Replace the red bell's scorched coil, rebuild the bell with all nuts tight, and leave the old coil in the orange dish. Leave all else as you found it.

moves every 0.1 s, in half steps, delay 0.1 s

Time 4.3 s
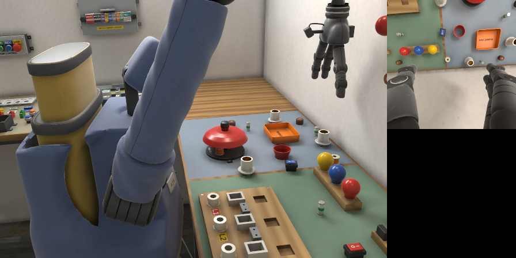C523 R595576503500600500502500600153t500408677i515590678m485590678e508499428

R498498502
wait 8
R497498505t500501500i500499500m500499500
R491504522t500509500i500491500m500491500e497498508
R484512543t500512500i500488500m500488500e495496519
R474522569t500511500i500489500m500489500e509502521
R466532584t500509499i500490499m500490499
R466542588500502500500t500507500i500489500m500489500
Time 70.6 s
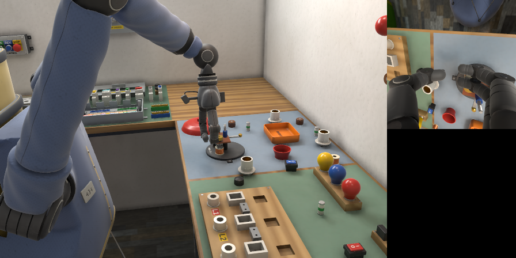C523 R509622505503597476487524596024t500477659i515522660m485523659e454502431

R474496583m500499501
R477496606m500501500e507504590
R482498614e508508596
R487498607e509512590
R504500572e511512563
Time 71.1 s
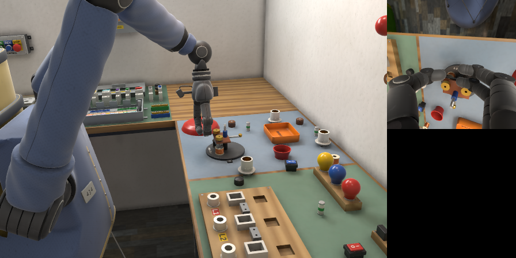C523 R504622524503597474488526596022t500477659i515522660m485521660e454503447

R520502527e512508527
R521502467e510500470
R515500419e504494427
R507496396e497492408
R513500391e495492412
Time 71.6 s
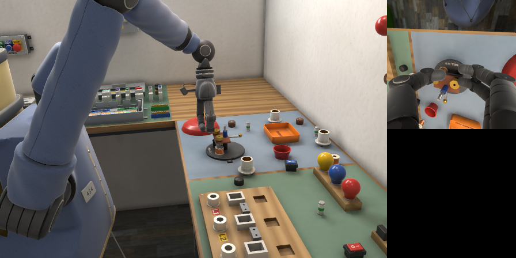C523 R507622526502597475487526596026t500477659i515522660m485528661e456503449

R515502397m500494499e494496420
R510502414e491496435
R495500468m500495500
R476498532
R472498583m500499500
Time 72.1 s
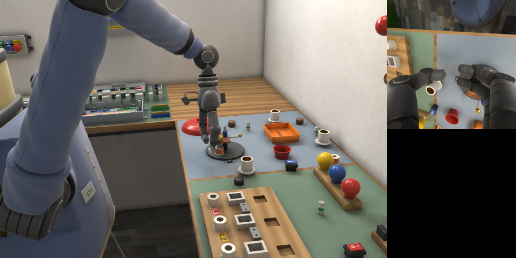C523 R508622504503597476487524596023t500477659i515522660m485521660e453502430

R477496606m500501501e507504588
R484498611m500502501e506508596
R487498605e507512588
R504500572e511512561
R520502527
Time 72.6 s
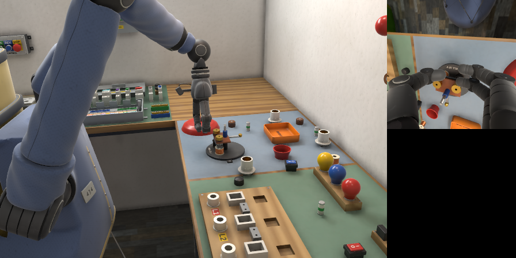C523 R503622529503596474488526596022t500477659i515522660m485521660e454503452

R521502467
R515500419
R509496396e495490410
R513498391e489490413
R514500399m500495499e491494421
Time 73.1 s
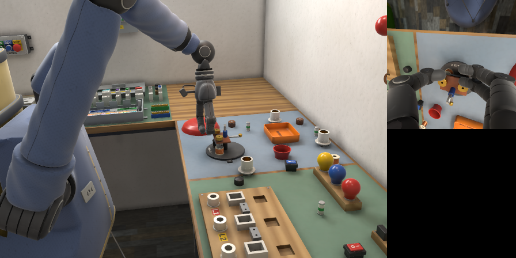C523 R507622520503597475487525596025t500477659i515522660m485526661e455503444

R508502416e507506426
R495502468m500496500e527516462
R476498532
R472496583
R477494606m500501500
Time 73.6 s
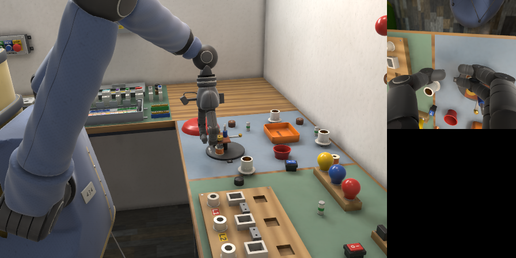C523 R507622507503597476488525596022t500477659i515522660m485521660e457504431

R484498613e510508598
R489500605e505508592
R502500572
R520502527
R523502466
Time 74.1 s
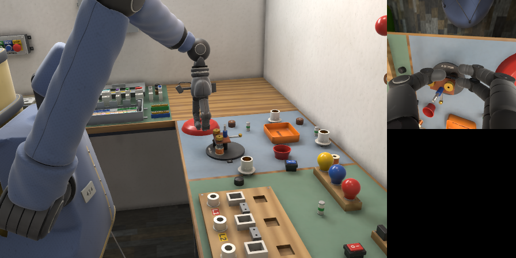C523 R504622532503596474488526596023t500477659i515522660m485522660e459505454

R515498419e503494425
R507496396e494490406
R511500391e493494408
R516502399m500494499e494498416
R508500414e492498432
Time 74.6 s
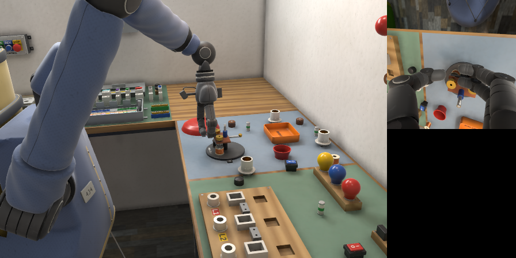C523 R508622514503597475487525596024t500477659i515522660m485524660e459504438

R495500466e497498476
R477498526e499498522
R477496538m500501500e499498533
R488496518
hold
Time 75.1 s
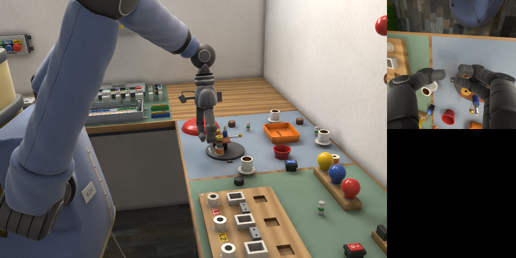C523 R506622508503597475488526596022t500477659i515522660m485520660e457504432

hold
R501490506502492500500t500497500i500503500m500504500
R505484509504482501500
R508486511508464503500t500497500
R510494511510448503500e495498464
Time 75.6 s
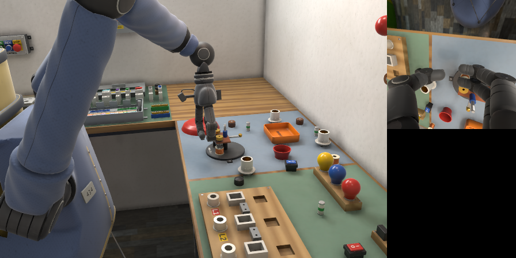C523 R507620509504597476482524595027t500475659i515524660m485524660e456503431

R512498514513438504500e496500460
R514496516513438506500e502506459
R517498518511438508500e511510462
R517498518511438508500e512510468
R517498518509438509500e513510476
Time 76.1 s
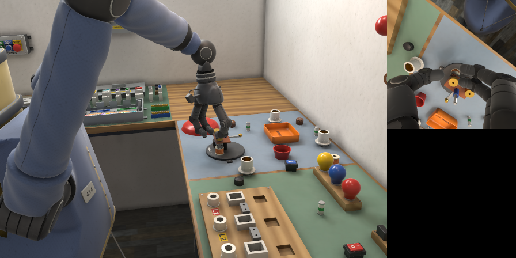C523 R510620513508599490434513574029t500474659i515525660m485525660e456504423

R517498518510440511500e514510484
R514498516507446509500
R512498512505456507500
R508498511503468506500
R505498507503480504500
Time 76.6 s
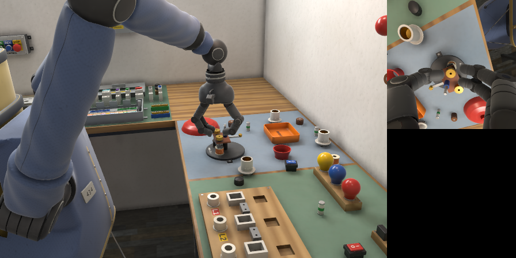C523 R515620517502600499406502533029t500474659i515525660m485525660e458505420

R501498504500490502500
R500498502500496502500
R499498504500498500500
hold
R498498502
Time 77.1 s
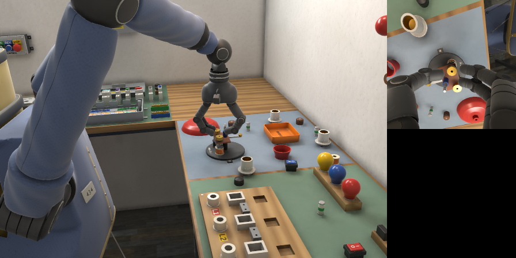C523 R516620518500600500403500523029t500474659i515525660m485525660e459506420

hold
hold
R498504500
R496508499
R496514499
R498516500498500500500
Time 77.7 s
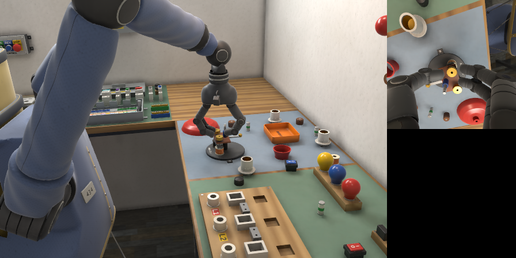C523 R516621518500600500403500523029t500474659i515525660m485525660e460506420

R498514502
R498508502
hold
hold
Rt500506500i500496500m500496500
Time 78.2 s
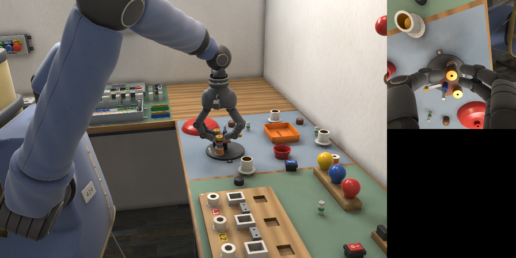C523 R516624517500600500403500523029t500474659i515525660m485525660e461507420

Rt500507500i500495500m500495500
Rt500506500i500495500
Rt500503500i500495500m500495500
R498498502t500502500i500495500m500495500
Rt500502500i500495500m500495500
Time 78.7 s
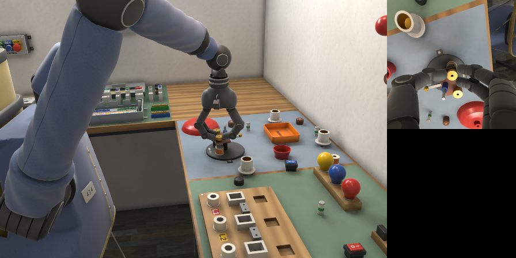C523 R516624517500600500403500523017t500480659i515519660m485520660e461507420

Rt500498500i500495500m500501500
Ri500495500m500501500
Ri500495500
Ri500495500
Ri500495500
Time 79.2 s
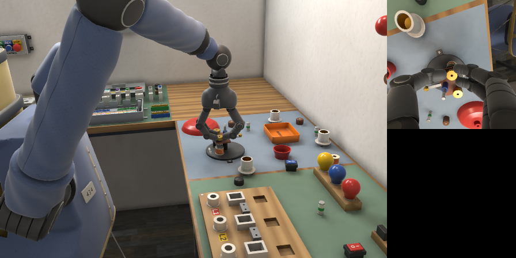C523 R516624517500600500403500523015t500478659i515512660m485519660e461507420

Rt500502499i500499499m500499499
Rt500504498i500499498m500497498
Rm500497499
R498498502500494500500i500499499
R498496502500462500500t500503499i500498499e485490508
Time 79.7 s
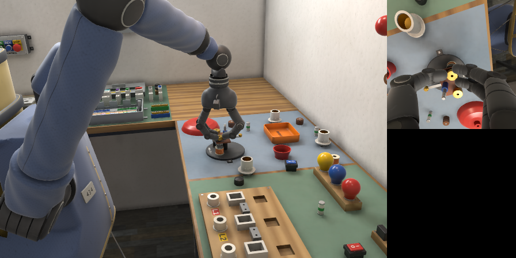C523 R516624517500600500403500522012t500480658i515510659m485518659e461507420

R500496502500432500500t500504499m500497499
R498494502500448500500i500497499m500496498
R498494502500480500500t500504498e507506495
R498494502e518512487
R498494502t500504499m500495498e521512489
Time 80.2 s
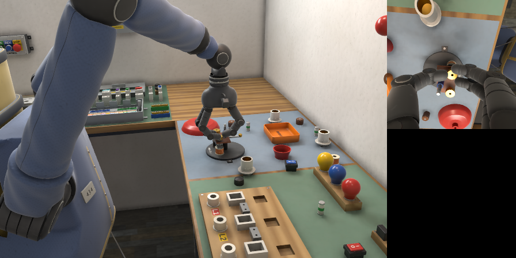C523 R516623518500600500401500488009t500482658i515509659m485518660e458505422

hold
Ri500498500
hold
hold
hold
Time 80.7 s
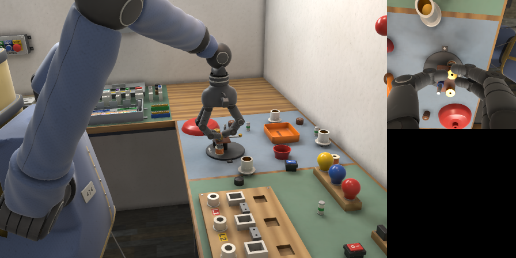C523 R516623518500600500401500488009t500482659i515508659m485518660e461506420

R498496502t500505498i500499500m500494497
R498492502
R498484502
R502464502
R512444502500498500500
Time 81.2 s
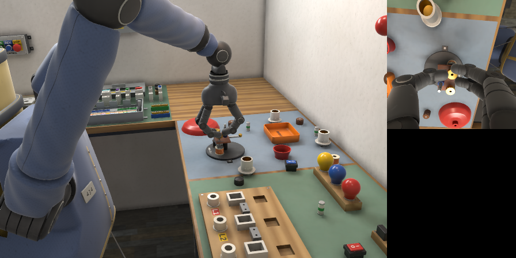C523 R516621518500600500401500488008t500482659i515508659m485518660e460506421

R539438506500494500500
R568444510500486500500e511502535
R593466513500482500500e529512548
R605490511500480500500t500505497m500492496
R607504513498478498500t500506497i500498500
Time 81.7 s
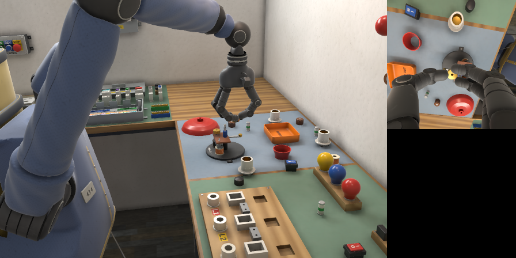C523 R532608519499600500402499478008t500482659i515508659m485518660e459505427

R603514511500478498500
R586542510500482498500m500491496
R568574506500488498500
R537596505
R512602502
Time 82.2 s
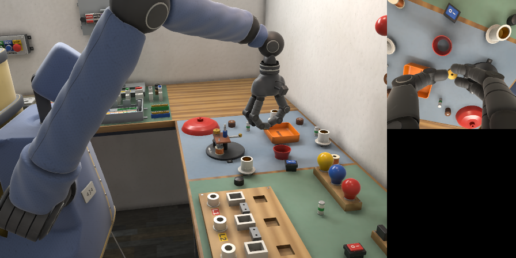C523 R555620521499600500407499463008t500482659i515507660m485518660e471512441

R500586502e543532488
R498564500
R496540501
R496524503i500499500m500492496
R498510502t500505497i500501500m500493496
